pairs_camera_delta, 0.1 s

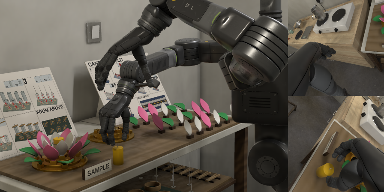R -82 132 1484, 3 98 19, -63 16 -76, 45, tips 15 17 124, 24 77 126, 6 77 126, -10 40 66, -21 39 60. L -43 -30 1148, 2 98 19, 100 -3 4, 96, tips 15 12 123, 21 -106 124, 4 -106 125, -13 -107 122, -28 -104 102. Base. Camera 504, -3 -98 -19

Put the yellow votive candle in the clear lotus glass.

R: position x=+0 y=+13 z=+2 grip=-1 thumb thumb_x=+0 thumb_y=+0 thumb_z=+0 index index_x=+0 index_y=-1 index_z=+0 middle middle_x=+0 middle_y=-1 middle_z=+0 ring ring_x=+0 ring_y=+0 ring_z=+0 little little_x=+1 little_y=+0 little_z=-1 | L: position x=+0 y=+0 z=+0 rotation rx=+0.0 ry=+0.0 rz=+0.1
